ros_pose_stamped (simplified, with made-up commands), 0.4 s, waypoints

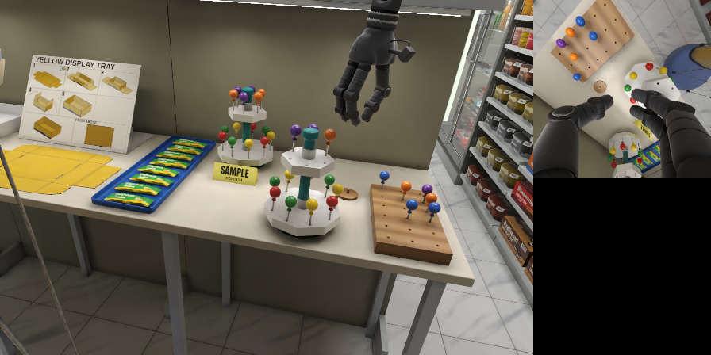R 320 -791 240, 3 5 -100, -39 92 4, 28, tips 0 -26 177, 15 24 178, -15 24 178. Base. Camera -384 -432 464, 87 -19 -46, -19 -98 5
pose: {position: {x: 0.3199, y: -0.7908, z: 0.2398}, orientation: {x: -0.198, y: 0.980, z: 0.024, w: 0.018}}
gripper: {position: 0.0276}
thumb: {thumb_x: 0.0000, thumb_y: -0.0259, thumb_z: 0.1768}
index: {index_x: 0.0152, index_y: 0.0240, index_z: 0.1776}
middle: {middle_x: -0.0152, middle_y: 0.0244, middle_z: 0.1782}
base: {forward: 0.0000, left: 0.0000, turn_left: 0.000}

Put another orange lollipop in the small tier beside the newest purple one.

pose: {position: {x: 0.2896, y: -0.8919, z: 0.1735}, orientation: {x: 0.033, y: 0.998, z: 0.050, w: 0.024}}
gripper: {position: 0.0274}
thumb: {thumb_x: 0.0000, thumb_y: -0.0258, thumb_z: 0.1768}
index: {index_x: 0.0152, index_y: 0.0239, index_z: 0.1775}
middle: {middle_x: -0.0152, middle_y: 0.0247, middle_z: 0.1781}
